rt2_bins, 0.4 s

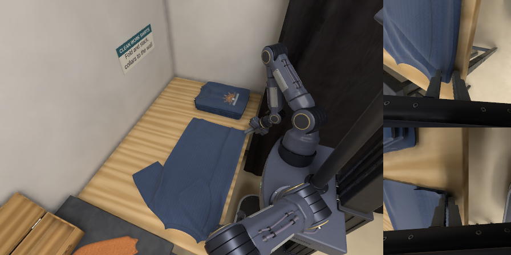R 306 -315 23, 59 0 -81, -81 0 -59, 4. L 307 314 24, 58 0 -81, -81 0 -58, 19. Base. Camera 264 555 980, 29 -61 -74, -92 -38 -5

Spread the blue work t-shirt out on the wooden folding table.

0 127 128 129 128 128 128 209 127 128 129 128 128 128 208 128 128 128
